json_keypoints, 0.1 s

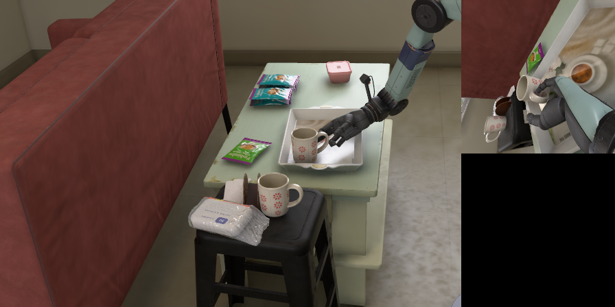R 596 -222 527, 34 94 -4, 83 -32 -46, 71, tips 19 20 125, 22 88 125, 4 124 122, -12 49 118, -19 39 93. Camera 390 1440 1409, 26 -84 -48, -96 -25 -9
{"arm": {"points": [554.9, -334.6, 532.2, 557.8, -207.2, 548.0, 633.3, -236.3, 505.9], "thumb": [18.8, 19.9, 124.9], "index": [22.4, 88.3, 125.0], "middle": [3.8, 123.8, 122.1], "ring": [-12.1, 49.5, 118.0], "little": [-19.5, 39.0, 93.4]}}

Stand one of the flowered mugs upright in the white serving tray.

{"arm": {"points": [554.9, -334.5, 532.5, 558.9, -207.6, 547.7, 632.0, -235.8, 506.9], "thumb": [18.9, 19.5, 124.9], "index": [21.4, 83.1, 125.5], "middle": [3.9, 123.7, 122.1], "ring": [-11.9, 49.4, 117.6], "little": [-20.0, 38.7, 93.5]}}
